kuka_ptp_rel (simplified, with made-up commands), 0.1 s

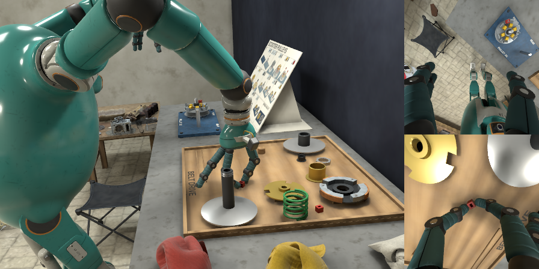R joints 54 120 -78 117 -78 50 24, 268 -533 26, 1 -1 -100, -96 26 -1, 56, tips 0 -14 146, 12 14 146, -12 103 128. L joints 107 55 -61 87 -77 108 -30, 488 149 284, 0 0 -100, 0 -100 0, 126, tips 0 75 145, 12 -74 147, -12 -74 147. Torso joints 468. Base. Camera -317 -1100 441, 60 72 -34, 75 -66 -7

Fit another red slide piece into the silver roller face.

R: GRIP(49.5)
R: SET_thumb({thumb_x 0.0, thumb_y 2.4, thumb_z -0.9})
